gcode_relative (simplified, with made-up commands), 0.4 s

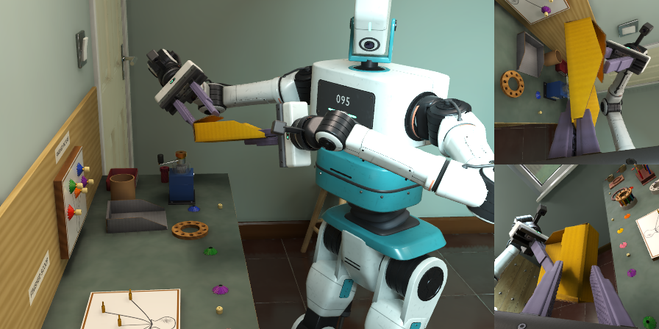R 480 -93 323, 3 93 -36, 61 -30 -74, 42. L 420 8 296, 9 -95 -30, -10 -30 95, 1. Base. Camera 1098 1022 657, -52 -79 -33, -84 54 2

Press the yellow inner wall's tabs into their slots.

T1 G91 G1 X0.0 Y2.2 Z-1.7 A-1.9 B-1.7 C-0.6 S42.2
T2 G91 G1 X0.0 Y0.0 Z0.0 A0.0 B0.0 C0.0 S0.3
